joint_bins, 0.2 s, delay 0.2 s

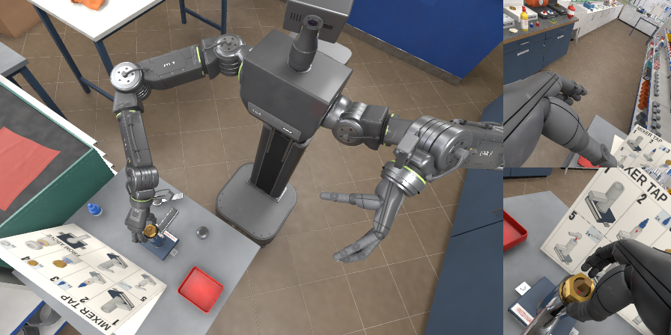R joints 77 44 -97 94 52 -44 59, 587 -146 157, -3 14 -99, 98 19 0, 45, tips 13 11 105, 20 69 106, 6 69 105, -8 34 55, -18 33 50. L joints 7 115 34 119 103 -62 116, 449 256 628, 50 -68 -54, -71 -68 21, 81, tips 13 10 103, 18 -89 104, 3 -89 105, -11 -90 102, -24 -88 86. Torso joints 813. Base. Camera 654 175 1049, -45 -18 -88, -55 83 11

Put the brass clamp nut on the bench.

128 128 128 128 128 128 128 113 128 129 128 128 126 128 128 126 128 128 128 128 128 128 128 128 128 128 128 128 128 128 255 128 128 128 128 128 128 128 128 128 128 128 128 128 128 128 128 128 128 128
